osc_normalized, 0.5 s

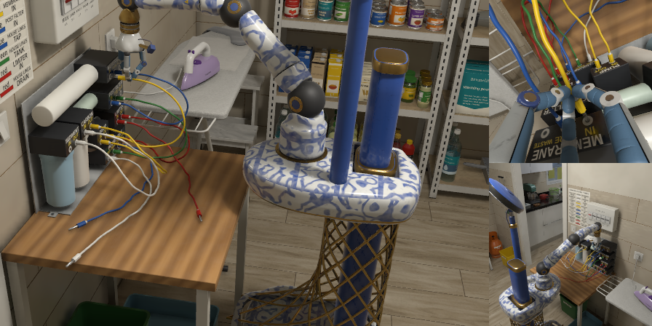R 635 -100 315, 4 -1 -100, 81 58 2, 1, tips 0 -9 145, 9 6 146, -6 0 143. Base. Camera -39 1747 1075, 14 -87 -48, -98 -18 4

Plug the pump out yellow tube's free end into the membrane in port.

[0.096, 0.004, 0.008, 0.000, 0.000, 0.000, 1.00, 0.000, -0.014, 0.007, 0.019, 0.006, 0.009, -0.014, 0.010, 0.009, 0.000, 0.000, 0.000]
